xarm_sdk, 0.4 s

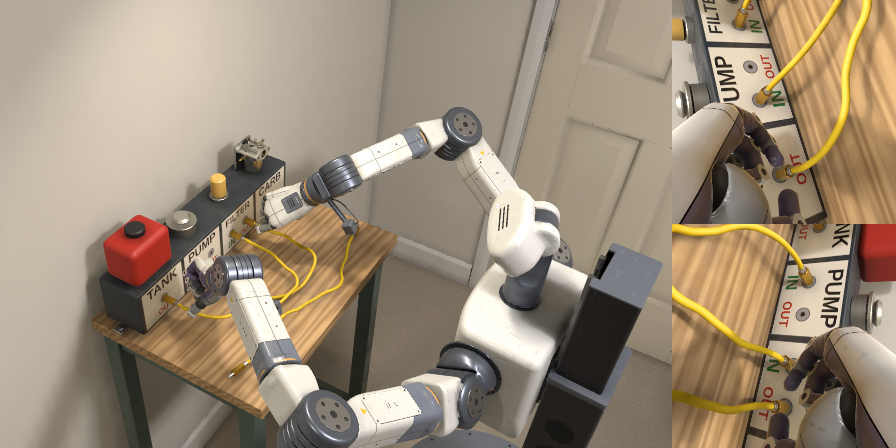R 600 50 82, 55 -29 -78, 39 92 -7, 11, tips 18 29 107, 17 65 108, 6 43 74, -10 40 66, -21 39 60. L 584 340 81, 49 41 -77, -48 86 15, 11, tips 17 -28 106, 17 -65 108, 6 -44 74, -10 -40 66, -21 -40 59. Camera -158 1052 1173, 39 -65 -65, -83 -55 5
right.set_servo_cartesian([600.3, 50.3, 81.7, -174.7, 38.3, 160.3])
right.set_gripper_position(95)
right.move_thumb(17.5, 28.6, 106.8)
right.move_index(17.5, 65.3, 107.9)
right.move_middle(6.0, 43.3, 74.1)
right.move_ring(-9.8, 40.2, 66.1)
right.move_little(-21.4, 38.7, 60.0)
left.set_servo_cartesian([584.5, 339.6, 80.8, 168.9, 38.5, -157.8])
left.set_gripper_position(99)
left.move_thumb(17.3, -28.3, 106.3)
left.move_index(17.4, -65.3, 107.8)
left.move_middle(6.0, -43.6, 74.3)
left.move_ring(-9.8, -40.1, 66.1)
left.move_little(-21.2, -39.8, 59.0)

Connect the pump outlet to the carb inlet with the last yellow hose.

right.set_servo_cartesian([540.0, -30.1, 83.6, -176.0, 39.6, 134.9])
right.set_gripper_position(97)
right.move_thumb(17.5, 28.7, 106.7)
right.move_index(17.5, 64.8, 107.8)
right.move_middle(5.9, 43.6, 74.0)
right.move_ring(-9.9, 40.4, 66.2)
right.move_little(-21.2, 38.7, 60.0)
left.set_servo_cartesian([511.1, 347.8, 83.6, 173.1, 40.5, -128.7])
left.move_thumb(17.1, -28.0, 106.2)
left.move_index(17.5, -65.5, 107.5)
left.move_middle(5.7, -43.9, 74.0)
left.move_ring(-9.9, -40.3, 66.1)
left.move_little(-20.8, -39.0, 59.6)
